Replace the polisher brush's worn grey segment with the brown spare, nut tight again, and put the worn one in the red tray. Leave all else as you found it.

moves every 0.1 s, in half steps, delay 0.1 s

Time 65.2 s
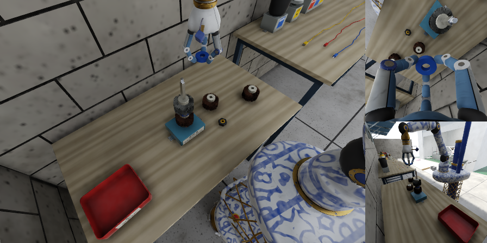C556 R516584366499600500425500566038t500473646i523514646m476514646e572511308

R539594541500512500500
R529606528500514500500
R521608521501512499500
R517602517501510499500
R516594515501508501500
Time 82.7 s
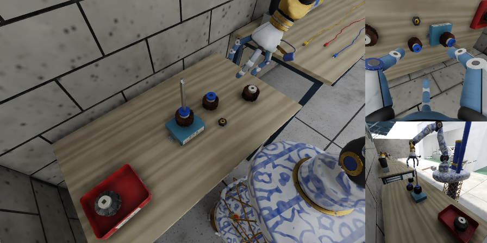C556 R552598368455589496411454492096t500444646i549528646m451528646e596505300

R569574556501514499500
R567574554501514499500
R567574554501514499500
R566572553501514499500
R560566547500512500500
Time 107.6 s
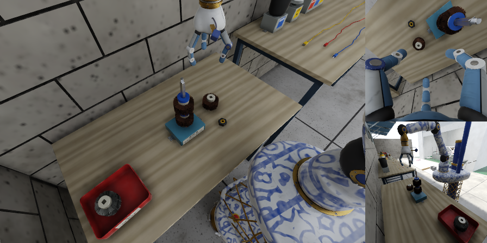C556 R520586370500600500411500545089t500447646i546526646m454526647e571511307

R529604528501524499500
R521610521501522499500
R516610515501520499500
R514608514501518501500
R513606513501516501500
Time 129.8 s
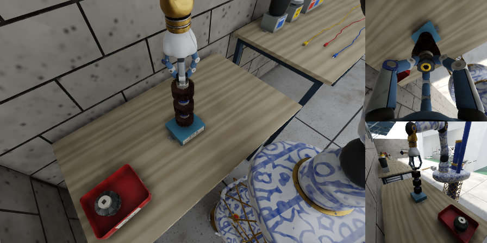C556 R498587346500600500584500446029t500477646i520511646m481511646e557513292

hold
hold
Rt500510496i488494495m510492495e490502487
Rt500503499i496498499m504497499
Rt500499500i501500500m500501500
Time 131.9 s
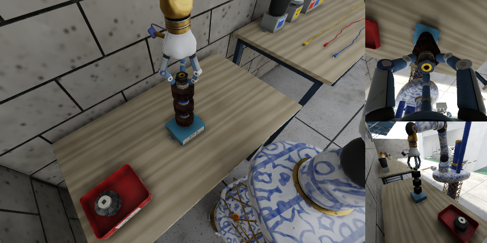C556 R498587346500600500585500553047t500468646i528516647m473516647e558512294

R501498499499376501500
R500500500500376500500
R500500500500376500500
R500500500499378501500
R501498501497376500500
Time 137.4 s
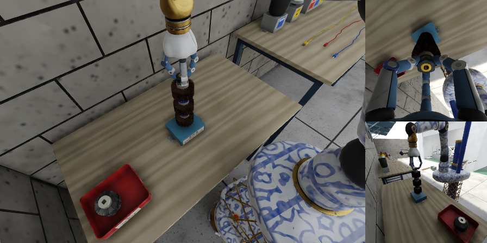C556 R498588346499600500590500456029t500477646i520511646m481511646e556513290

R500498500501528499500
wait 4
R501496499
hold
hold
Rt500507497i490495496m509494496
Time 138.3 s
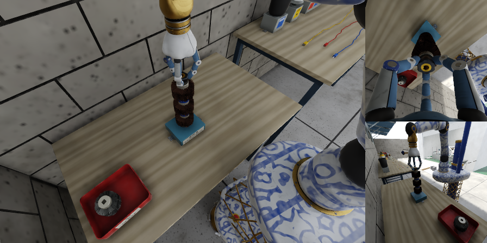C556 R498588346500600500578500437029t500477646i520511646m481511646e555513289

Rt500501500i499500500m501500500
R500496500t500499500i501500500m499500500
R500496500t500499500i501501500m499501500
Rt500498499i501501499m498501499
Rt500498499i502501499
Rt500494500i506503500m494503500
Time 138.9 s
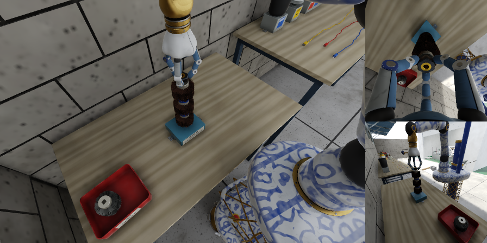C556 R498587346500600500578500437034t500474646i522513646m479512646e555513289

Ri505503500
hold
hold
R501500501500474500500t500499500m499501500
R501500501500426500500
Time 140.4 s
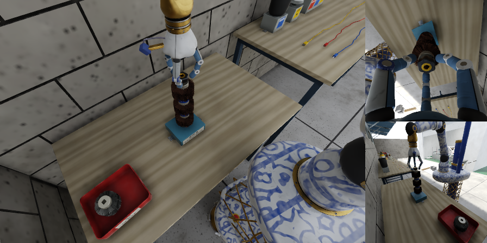C556 R498587346500600500500500600047t500469646i527516646m473516647e561512297

R500500500497376500500
R500498500499378501500
R501498501500376500500
R500500500500376500500
R500500500499376499500
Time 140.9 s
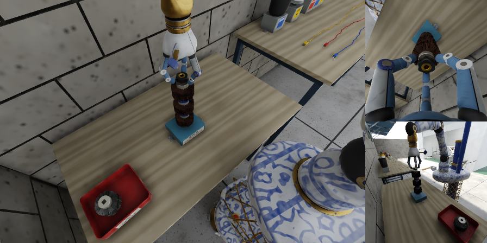C556 R498587346500600501415500553047t500469646i527516646m473516647e563512300

R500500500499378499500
R500500500499378501500
R500500500499376501500
R501500501500376500500
R500500500499376499500
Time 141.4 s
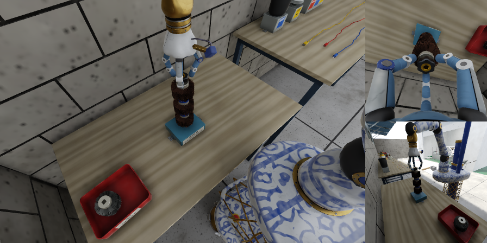C556 R498587346500600500416500446047t500469646i527516646m473516647e566512303

R500500500499376499500e503502508
R500500500500378500500
R501498499500376500500
R500498500499378501500
R500500500499376501500
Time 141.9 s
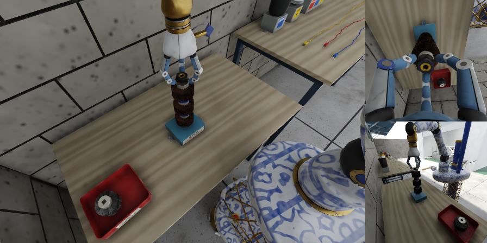C556 R498587346500600500511500401047t500469646i527516646m473516647e568512306

R500500500500376500500
R500500500500404500500t500505500i496498500m505497500
R500500500500452500500t500511500i491495500m510494500
Rt500512500i490494500m510494500
Rt500503500i498499500m502499500
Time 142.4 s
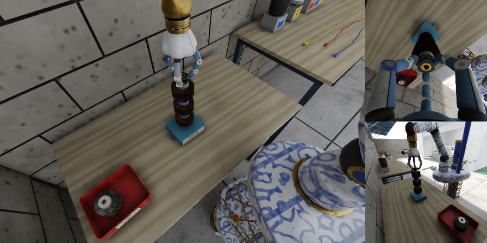C556 R498587346500600500578500438034t500475647i522513646m478512647e570513310

Rt500504497i495497497m505497497
Rt500510495i488493493m512493493
Rt500515493i482490490m518489490
Ri483490491m517490491
R500498500500526500500
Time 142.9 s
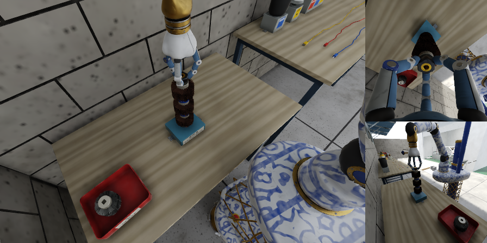C556 R498587346500600500578500437029t500477646i520512645m481511646e570513310

R500498500500574500500t500513494
R501498501500610500500i484491492
R501498501500622500500
R501498499500626500500
R501498499501624499500
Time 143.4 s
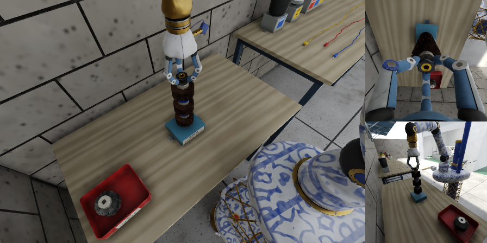C556 R498587346500600500511500401029t500477646i520511645m481511646e568513308

R501496499501624499500
R501496499500624500500
R503498500500624500500
R501498499501624499500
R501496499501624499500
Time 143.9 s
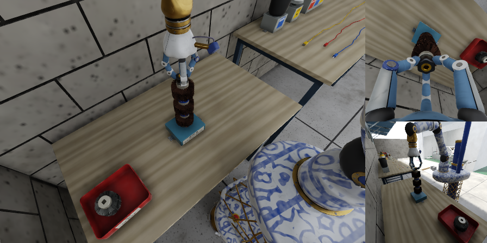C556 R498587347500600500415500447029t500477646i520511645m481511646e566512304

R501496499500624500500
R501498499501624501500
R501498499501624499500
R501496499501626499500m515489491
R501498499500624500500
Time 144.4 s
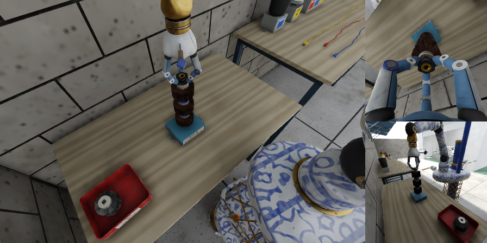C556 R498588347500600500416500554029t500477646i520511645m481511646e563512300

R501498499501624501500
R501496499501624501500
R501496499501624499500
R500496500500624500500
R500496500500624500500
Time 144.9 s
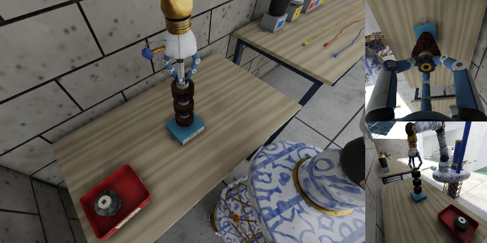C556 R498588346500600500523500597029t500477646i520511645m481511646e561512297

R500496500501626501500
R500496500501622499500
R500496500501624499500
R500496500501624499500
R500496500501626501500
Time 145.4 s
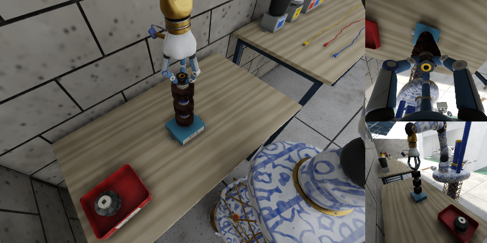C556 R498588346500600500595500532029t500477646i520512645m481511646e558512294

R500496500501624501500e484504479
R500496500501624499500
R500496500501598499500
R500496500500548500500
hold
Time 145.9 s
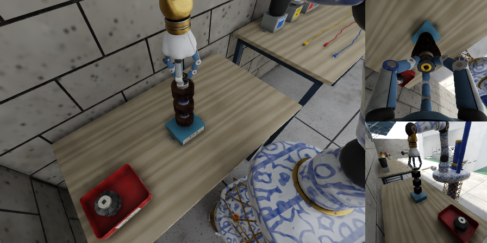C556 R498588346500600500579500439029t500477646i520512645m481511646e555513290

hold
Rt500510496i488492494m512492494
Rt500503499i496497499m504497499
Rt500499500i501500500m499500500
Rt500499500i501501500m499501500
Rt500498499i501501499m499501499
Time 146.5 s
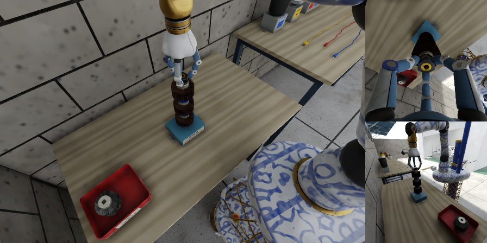C556 R498588346500600500578500437032t500476646i521512646m479512646e554513289

Ri502501499m498501499
Rt500495500i504502500m495503500
Rt500495501i505503501
Rt500495501i504502501m496503501
hold
R503500500500492500500
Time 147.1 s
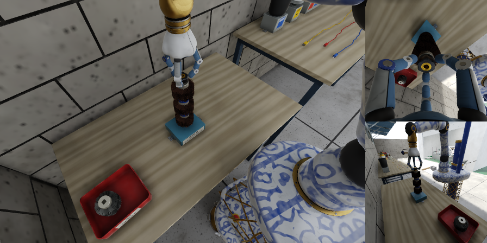C556 R498587346500600500578500438044t500470646i526515646m474515646e554513290

R503500500500452500500m499500500
R500500500500406500500m499500500
R500500500500382500500
R500500500500378500500
R500498500500376500500
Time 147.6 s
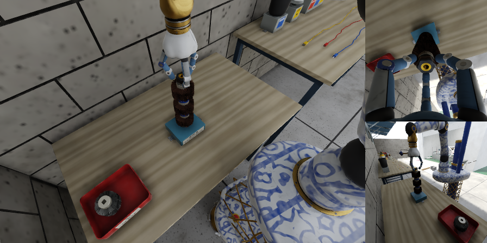C556 R498588346500600500599500489046t500469646i527515646m473516647e556513291

R500498500499376499500
R500500500497376500500
R500500500497376500500
R501500499499376501500
R500500500499378501500
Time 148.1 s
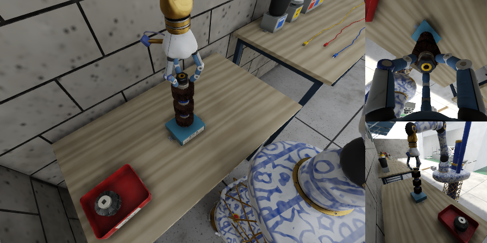C556 R498587346500600500553500585046t500469646i527515646m473516647e559512295

R500500500500376500500
R500500500500376500500
R500500500500378500500
R500498500499378499500
R500500500499376499500
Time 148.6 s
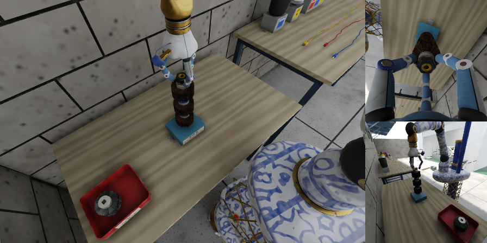C556 R498587346500600501438499578046t500469646i527515646m473516647e563512299

R500500500497376500500
R503500500497376500500
R501500501500376500500
R500500500500376500500
R500498500500378500500
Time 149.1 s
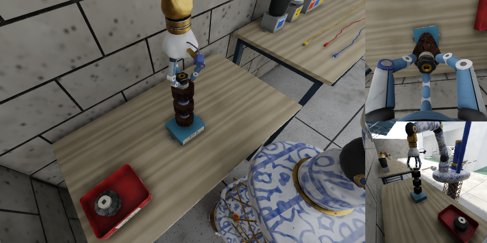C556 R498587346500600500401500488046t500469646i527515646m473516647e565512302

R500500500499378501500
R500500500499378499500
R500500500499376499500
R500500500500376500500e506500508
R501498499499376501500
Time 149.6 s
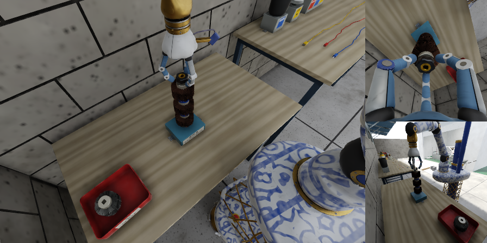C556 R498587346500600500467500406046t500469646i527515646m473516647e567513306

R501498499499376501500
R500500500500378500500
R500500500500384500500t500502500i498499500m502499500
R501500499500424500500t500508500i493496500m507496500
Rt500511500i490494500m510494500
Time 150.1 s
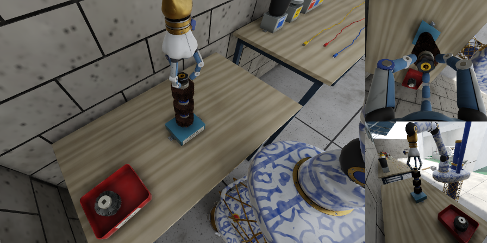C556 R498587346500600500569500428046t500469646i526515646m473515647e569513309

Ri493496500m508496500
Rt500502499i496498498m504498498
Rt500508495i491495494m509495494
Rt500513493i484491490m516491490
Rt500514494
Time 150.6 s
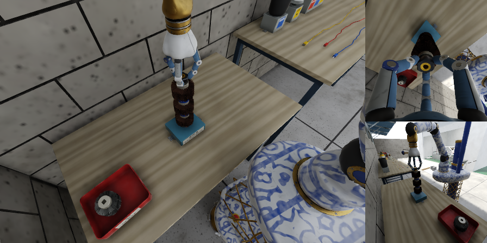C556 R498587346500600500578500437031t500475646i520511646m480511646e570513310

R500498500500508500500m514491493
R500498500500550500500i485491493
R500498500500594500500
R500498500500618500500
R500498500500622500500
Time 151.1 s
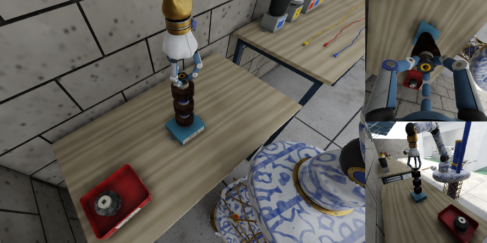C556 R498588346500600500543500410029t500476646i519511645m481511645e569513308

R501498499500624500500
R501498499501624499500
R503498500501626499500
R503498500500622500500
R503498500500624500500
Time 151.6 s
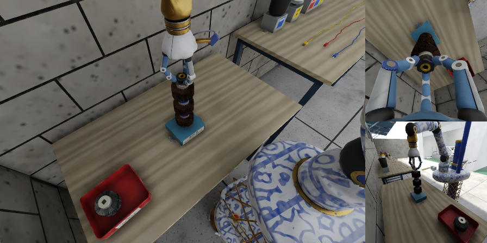C556 R498588346500600500446500416029t500476646i519511645m480511645e567512305

R503498500501624499500
R503498500501624499500
R503498500500624500500
R503498500500624500500
R503498497501624499500t500512495i486489492m515489492
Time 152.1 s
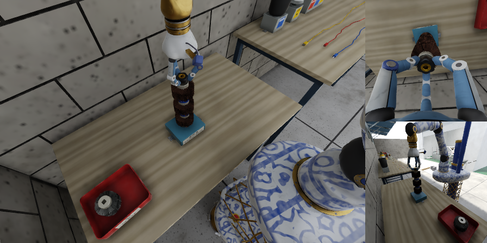C556 R498588346500600500401500513029t500477646i519512645m481512646e564512301

R503498497501624499500
R503498497500624500500
R503498497500624500500
R503498497501622499500
R503498497501626499500
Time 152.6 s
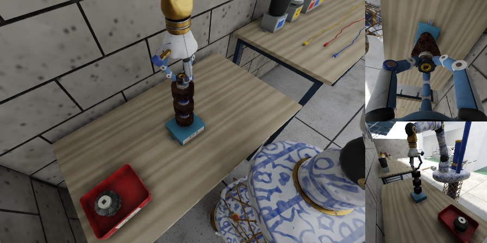C556 R498588347500600500468500595029t500477646i519511646m481512645e562512298

R503498497500626500500
R503498497500622500500
R500498497501624499500m513489492
R500498497501626499500
R500498497500624500500
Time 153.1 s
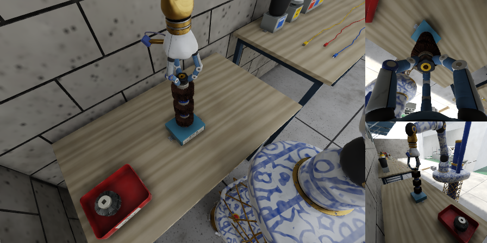C556 R498588346500600500571500570029t500477646i520511646m482512645e559512295

R501498499501624501500e486504480
R501498499501624499500
R500496497501622499500
R500496500500616500500t500513494i484492492m512489493
R500498500500574500500
